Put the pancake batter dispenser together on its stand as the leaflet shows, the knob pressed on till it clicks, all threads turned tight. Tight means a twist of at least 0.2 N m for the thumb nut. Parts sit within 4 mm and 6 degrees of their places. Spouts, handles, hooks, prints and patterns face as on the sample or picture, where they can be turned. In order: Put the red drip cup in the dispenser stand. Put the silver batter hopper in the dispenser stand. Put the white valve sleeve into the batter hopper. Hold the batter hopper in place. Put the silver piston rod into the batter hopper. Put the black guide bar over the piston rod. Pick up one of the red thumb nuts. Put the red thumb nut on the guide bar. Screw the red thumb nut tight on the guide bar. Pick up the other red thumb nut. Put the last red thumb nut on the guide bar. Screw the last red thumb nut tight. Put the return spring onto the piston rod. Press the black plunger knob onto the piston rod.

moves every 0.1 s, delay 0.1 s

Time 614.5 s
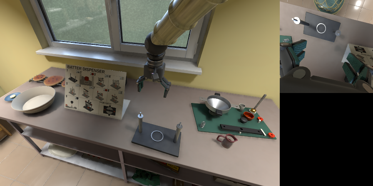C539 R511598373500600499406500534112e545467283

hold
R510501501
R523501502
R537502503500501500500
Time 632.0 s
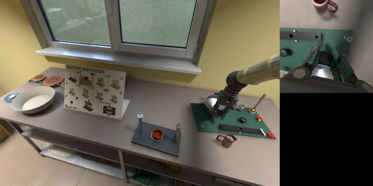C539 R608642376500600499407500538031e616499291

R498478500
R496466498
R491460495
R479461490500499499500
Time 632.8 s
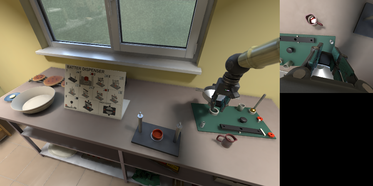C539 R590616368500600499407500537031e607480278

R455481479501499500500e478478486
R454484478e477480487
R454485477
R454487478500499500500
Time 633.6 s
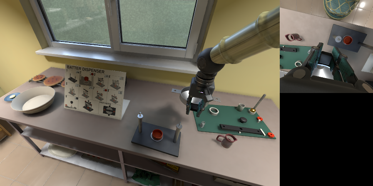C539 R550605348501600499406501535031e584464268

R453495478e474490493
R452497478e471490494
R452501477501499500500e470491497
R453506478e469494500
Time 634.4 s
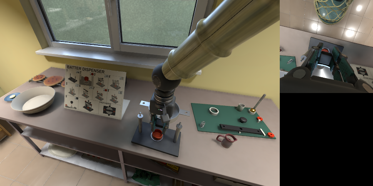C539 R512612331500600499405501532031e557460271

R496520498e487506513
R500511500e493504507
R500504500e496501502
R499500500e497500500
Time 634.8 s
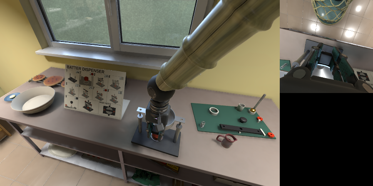C539 R511618330500600499405500532031e554462275

hold
hold
hold
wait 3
R499504500
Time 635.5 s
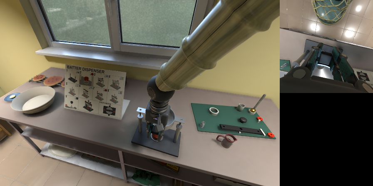C539 R511618330500600499405500532031e553462275

R499509500
R499510500
R499510500
R500510500502500499500
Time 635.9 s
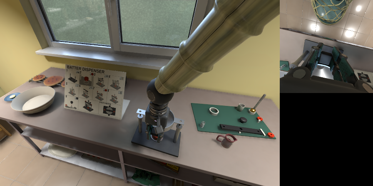C539 R511622330500600499405500532031e551464278

R500511500
R500511500
R500510500
R500507500
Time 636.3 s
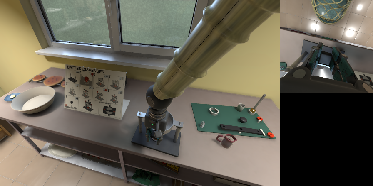C539 R511628330500600500405500532031e547466281

R500504499
hold
R500500500500500500500
R500500500
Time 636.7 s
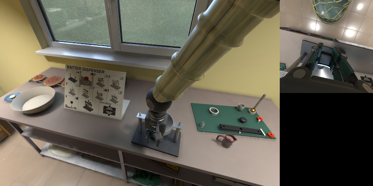C539 R511629330500600500405500533031e546467282

hold
R499500500499500500515
R500500500
hold
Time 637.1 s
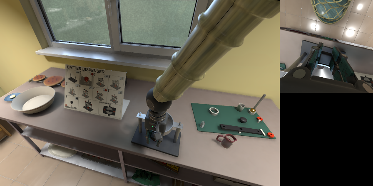C539 R511629330500600499405500533043e546467283

hold
R499498500
R500489500
R503478501
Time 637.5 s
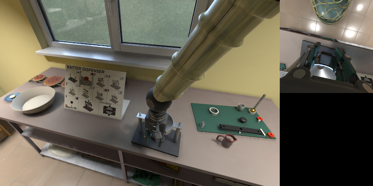C539 R511628330500600499405501533046e547466281

R511466504e529488477
R521460510
R533464516
R541472521
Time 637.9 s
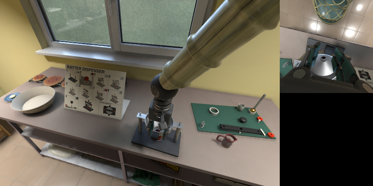C539 R517613333500600500405500533046e562461271

R545481523
R548488524
R550493524e537508500
R550496525
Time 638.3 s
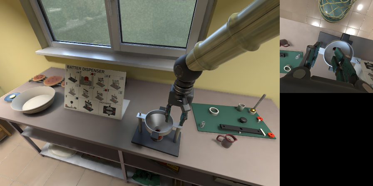C539 R538605343500600499405500533046e579463268

R550500525
R549502524
R549503524
R549504525e528516507
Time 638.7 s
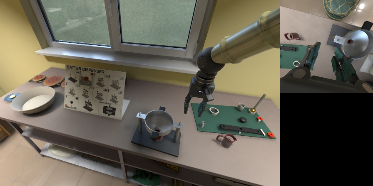C539 R560605354499600499405500533046e593468270

R549507525
R549508524
R549508524
R549509524
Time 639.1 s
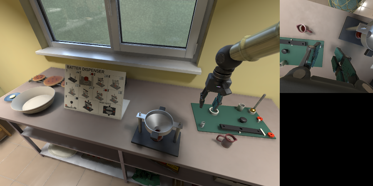C539 R582608364499600499405500532046e605476273

R549511525e525522511
R548512525
R548512524
R548512524
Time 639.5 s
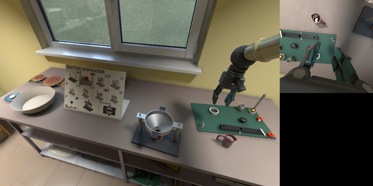C539 R603613375499600499405500532046e615487278

R547513524
R547514524e520528513
R547515524
R548517524
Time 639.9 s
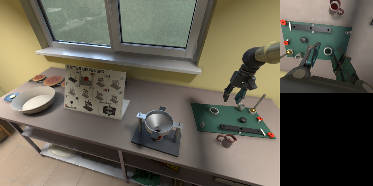C539 R625618385499600499405500532046e624499284

R546517523
R546518523
R545520524
R544523523e512539519
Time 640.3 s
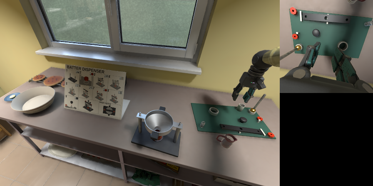C539 R646626395499600499405500532046e630514292

R540525521e510540518
R534527518e507538517
R520524512
R506519505
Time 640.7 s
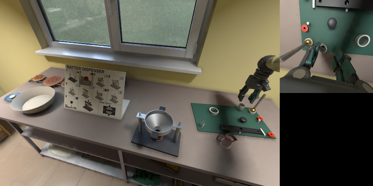C539 R662638403499600499405500533046e634530298

R499510502
R499503501
hold
R499501500
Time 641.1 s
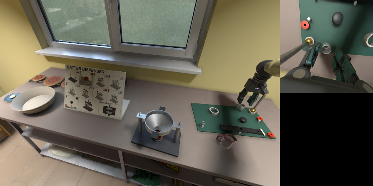C539 R663642404500600499405500532046e634532300

hold
hold
hold
hold
hold
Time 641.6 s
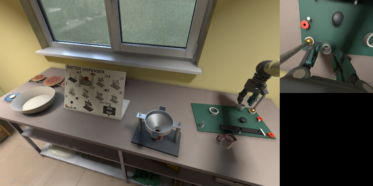C539 R663642404500600499405500532046e634532300

R499499501
hold
R499499500
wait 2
R500508500
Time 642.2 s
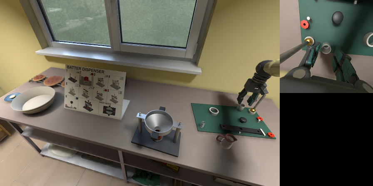C539 R663642404500600499405500532046e634532300

R500516500
R499516500
R499511500
R499506500
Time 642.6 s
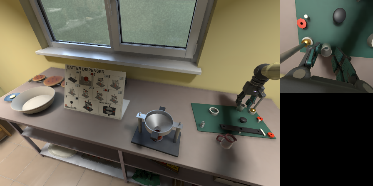C539 R663648404500600499405500532046e634535301

R500503500
hold
hold
R499500499500500500460
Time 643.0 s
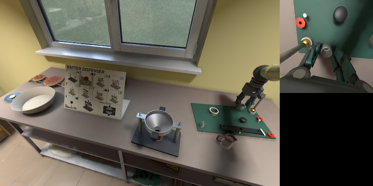C539 R663649404500600499405500532046e634536301

R499499499500500500460
R499499500500500500460
R499499500500500500468
R499498500
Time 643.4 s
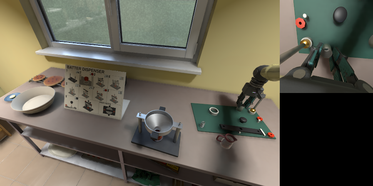C539 R663649404500600499405500532031e634535301

R498490499
R494480498
R481473493
R468472488e495467486
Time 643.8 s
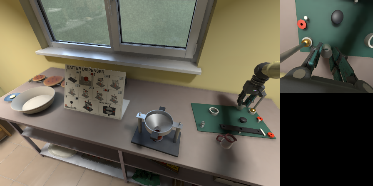C539 R659642402500600500405500532031e632529299

R459473485e492464485
R454475484e489464486
R453478484
R452480483
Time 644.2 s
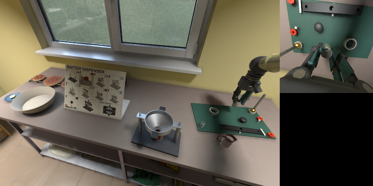C539 R641631396500600500405500533031e628512293

R451481483
R451482483
R450483483e482473490
R451484482e483475490
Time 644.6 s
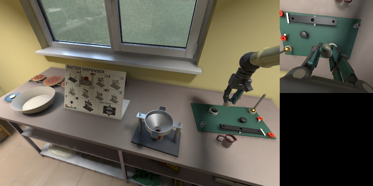C539 R619623388500600500405501532031e620498288

R451484482e481475491
R450484483e479476492
R449485483e477477493
R449486483500501500500e476478493
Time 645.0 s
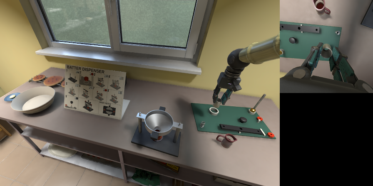C539 R597617381500600500405500532031e610487284

R451487482
R451487482
R450488483499500501500
R450489483
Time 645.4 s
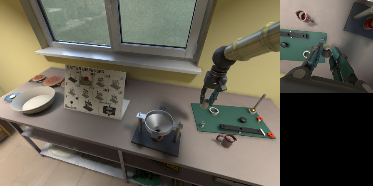C539 R576611373501600500406501534031e598478281

R450489482e476485494
R450489482e476486494
R449490482e474486495
R449492483e472487495
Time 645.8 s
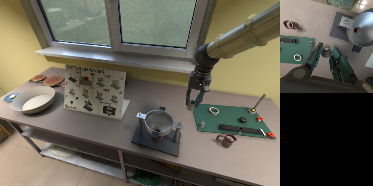C539 R553606365501600500406501533031e585471279

R450494482e472489496
R450495482e472490496
R450498482e471492498
R451501483e470494500
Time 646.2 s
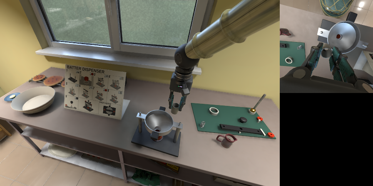C539 R531604357501600500406501534031e571466277

R460510486e474498506
R472519491e480503512
R486532496e485510520
R496541499e488515525
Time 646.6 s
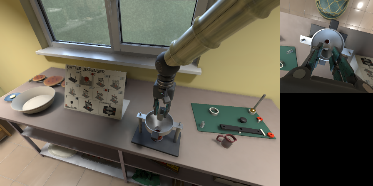C539 R519613353501600499406501533031e561468283

R500535501
R500522501
R500510500
R500505499
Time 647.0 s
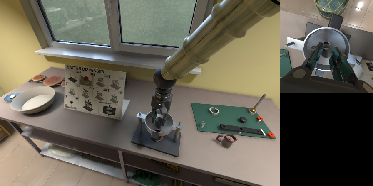C539 R519624353500600499406500533031e558472289

hold
hold
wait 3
R501500500
hold
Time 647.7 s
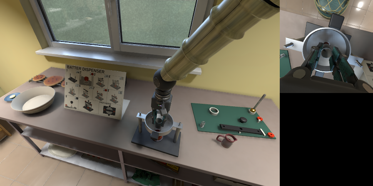C539 R519625353500600499406500533031e558472290

hold
hold
R499507500
R499514500
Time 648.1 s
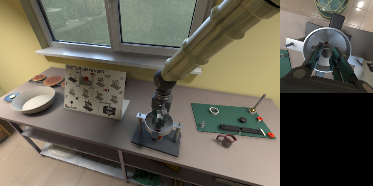C539 R519625353500600499406500533031e557473290

R499515500
R500512500
R500510499
R500511499
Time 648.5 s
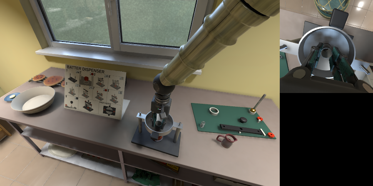C539 R519631353500600499406500533031e555475294

R500512500
R500512500
R501509500
R501506500
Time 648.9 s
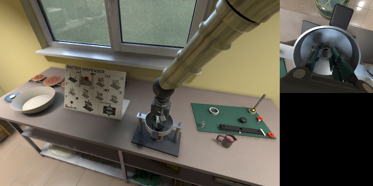C539 R519635353500600499406501533031e554477296

hold
R500505500
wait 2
R500503500
R500501500500500500510
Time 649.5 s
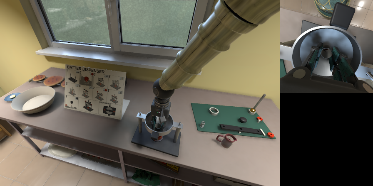C539 R519635353500600499406500533031e554477296

R500500500500500500508
hold
hold
R500499500
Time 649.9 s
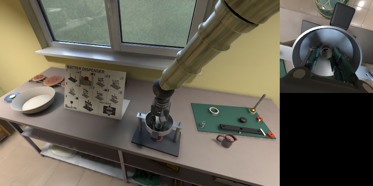C539 R519635353500600499406500533039e554477296

R500490499
R500478499e511490487
R501464500
R503457501
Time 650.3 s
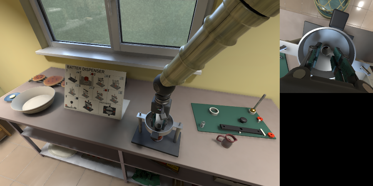C539 R519626353500600500406500533039e558473290

R513460504
R525468508
R538477512
R546482514e538501489
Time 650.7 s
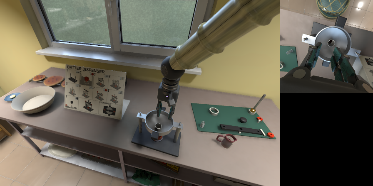C539 R529611356500600500406500533039e569468281

R549485514e539504491
R550488515500500500493
R550491516
R549493516
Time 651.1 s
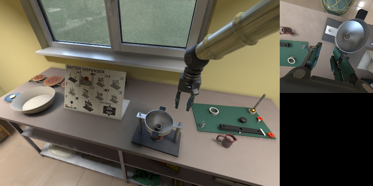C539 R551605362499600499406499533032e585470277

R551493516e529509495
R551493516e529510495
R551495515e527510497
R550496515e526511498
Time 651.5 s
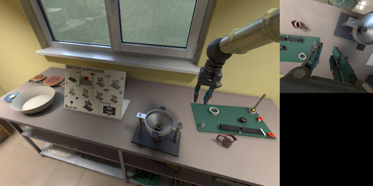C539 R574603369499600499406499533032e599474275

R549497516e525512499
R550497516e523513499
R551497516e522514500
R552498515e522515501
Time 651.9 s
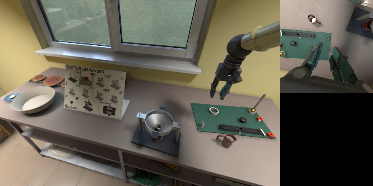C539 R597601376499600499406499533032e610480274

R551499515e521516502
R550499516e520517504
R550499516e519518505
R550501516e518518506
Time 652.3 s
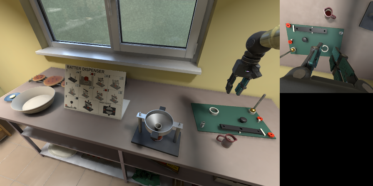C539 R619601383499600499406499533032e620488276

R550502516e517520507
R551501516e516521508
R551502516e515523510
R550503516e513523511
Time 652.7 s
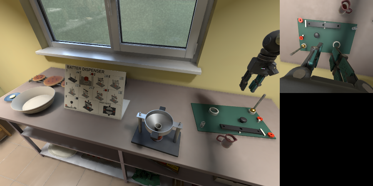C539 R642602389499600499406499533032e628498279

R550504515e513525513
R549505516e512527514
R550507516e511531517
R549510515e509533518
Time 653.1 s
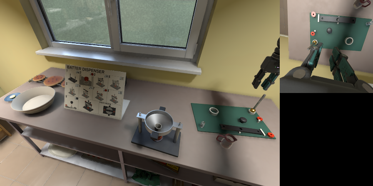C539 R665604396499600499406499533032e633511286

R544513514e507533518
R536516512e505532517
R520517508e503522512
R506516503e502511505
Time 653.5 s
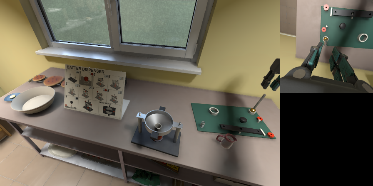C539 R681611401499600499406499533032e636525293

R499509501e500503501
R498503500e500501500
hold
R499500500
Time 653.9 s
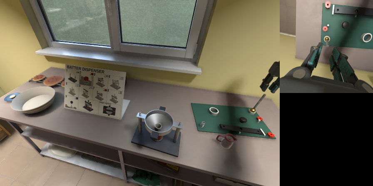C539 R681614401499600499406500533032e636526294

R499500500
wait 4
R499499501
R498499501
hold
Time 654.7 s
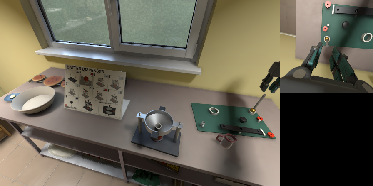C539 R681614401499600499406500533032e636526294

hold
hold
R499507500
R499515500
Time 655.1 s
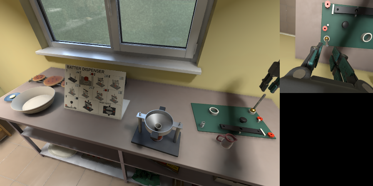C539 R681615401499600500406500533032e636526294

R500516500
R500513500
R499513500
R499514500
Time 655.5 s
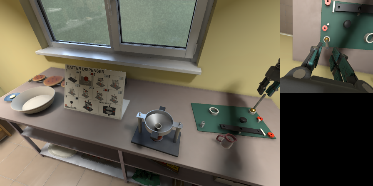C539 R681622401499600499406500533032e637529295

R499515500
R500516500
R500511500
R499505500
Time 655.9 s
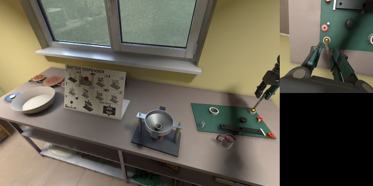C539 R681628401499600499406499533032e637532296

hold
R499499499
R500499499500500500468
R500500500
